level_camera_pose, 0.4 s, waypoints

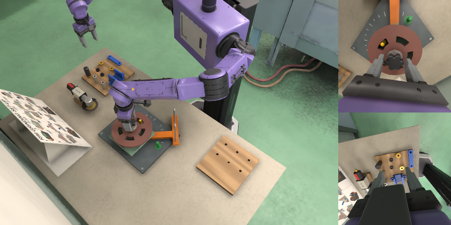R -441 943 1102, 0 100 0, 67 0 74, 59. L -207 993 639, 0 100 0, -15 0 -99, 58. Base. Camera 1965, -3 82 57, 100 4 0
R390736526500600500567500574059 L448748410500600500485500401058 B500500500

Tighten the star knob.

L448748410500600500578500437058
